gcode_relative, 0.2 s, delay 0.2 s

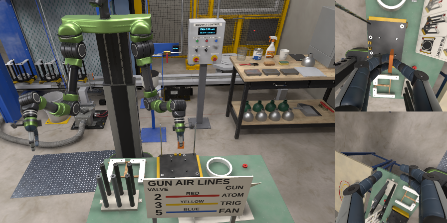R 674 -304 439, 34 -5 -94, -87 -39 -29, 38, tips 0 -28 145, 12 27 146, -12 27 146. L 506 454 278, 0 7 -100, 100 -1 0, 2, tips 0 10 145, 12 -10 147, -12 -10 146. Base. Camera 1551 358 1221, -83 1 -56, 3 100 -2

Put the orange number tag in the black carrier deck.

T1 G91 G1 X0.0 Y0.0 Z0.0 A0.0 B0.0 C0.0 S37.9
T2 G91 G1 X-28.3 Y-4.5 Z-37.2 A0.3 B-0.3 C0.4 S0.0
